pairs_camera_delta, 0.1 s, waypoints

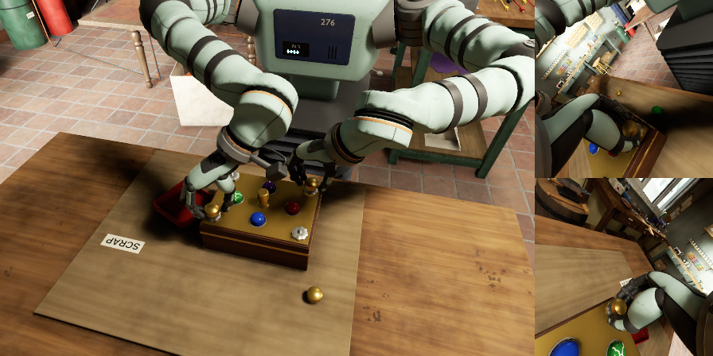R -92 51 584, 2 71 70, -98 14 -12, 27, tips 13 19 104, 20 59 106, 6 59 105. L 79 8 622, 2 71 70, 84 37 -40, 27, tips 13 -19 105, 20 -59 105, 6 -59 105. Base. Camera 558, -2 -71 -70

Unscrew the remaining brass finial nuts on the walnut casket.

R: position x=+0 y=+0 z=+0 rotation rx=+0.0 ry=-0.3 rz=-0.3 grip=-10 thumb thumb_x=+0 thumb_y=+4 thumb_z=+0 index index_x=+0 index_y=-6 index_z=+0 middle middle_x=+0 middle_y=-5 middle_z=+0 | L: position x=+1 y=-1 z=+0 rotation rx=+0.1 ry=-0.4 rz=-0.3 grip=-11 thumb thumb_x=+0 thumb_y=-6 thumb_z=+0 index index_x=+0 index_y=+4 index_z=+0 middle middle_x=+0 middle_y=+5 middle_z=+0 | base forward=+0 left=+0 turn_left=+0.0
